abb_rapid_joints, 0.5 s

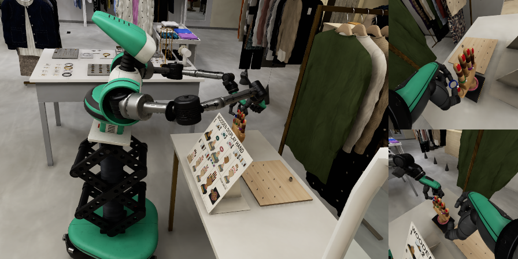R joints 114 38 -99 68 133 -61 -2, 610 -94 326, -30 42 -86, 82 57 -1, 26, tips 16 19 106, 16 75 108, 6 44 74, -10 40 66, -21 39 59. L joints 85 35 -71 75 89 -61 10, 626 80 195, -18 -26 -95, -86 51 2, 10, tips 18 -30 106, 17 -65 108, 6 -44 67, -10 -42 60, -21 -40 54. Torso joints 230. Base. Camera 144 -1399 937, 15 86 -48, 99 -12 10
T_ROB_R: MoveAbsJ [113.6,38.2,-98.7,67.6,133.3,-61.0,-2.0], vmax, fine, tool0;
T_ROB_R: g_MoveTo 25.9;
T_ROB_R: Set_thumb [16.2,18.7,106.5];
T_ROB_R: Set_index [16.5,75.3,107.8];
T_ROB_R: Set_middle [6.1,43.8,73.9];
T_ROB_R: Set_ring [-9.9,40.1,66.0];
T_ROB_R: Set_little [-21.3,38.9,59.3];
T_ROB_L: MoveAbsJ [84.8,35.5,-70.6,75.1,88.9,-60.6,9.9], vmax, fine, tool0;
T_ROB_L: g_MoveTo 10.3;
T_ROB_L: Set_thumb [17.8,-29.5,106.1];
T_ROB_L: Set_index [17.4,-65.4,107.7];
T_ROB_L: Set_middle [6.1,-44.3,67.1];
T_ROB_L: Set_ring [-9.7,-41.9,59.8];
T_ROB_L: Set_little [-21.2,-40.4,54.1];
Set_torso [230.1];
Set_base [0.0,0.0,0.0];

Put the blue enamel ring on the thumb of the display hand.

T_ROB_R: MoveAbsJ [113.6,38.2,-98.7,67.5,133.3,-61.0,-2.0], vmax, fine, tool0;
T_ROB_R: g_MoveTo 25.4;
T_ROB_R: Set_thumb [16.2,19.3,106.8];
T_ROB_R: Set_index [16.4,75.3,107.8];
T_ROB_R: Set_middle [6.2,43.9,73.9];
T_ROB_R: Set_ring [-10.0,40.2,65.7];
T_ROB_R: Set_little [-21.0,39.0,59.3];
T_ROB_L: MoveAbsJ [83.2,38.1,-71.1,79.8,86.3,-57.6,11.5], vmax, fine, tool0;
T_ROB_L: g_MoveTo 6.4;
T_ROB_L: Set_thumb [18.0,-32.7,105.4];
T_ROB_L: Set_index [17.7,-63.2,106.7];
T_ROB_L: Set_middle [6.1,-44.3,66.9];
T_ROB_L: Set_ring [-9.9,-42.0,59.1];
T_ROB_L: Set_little [-20.8,-40.4,54.1];
Set_base [0.0,-0.1,0.0];
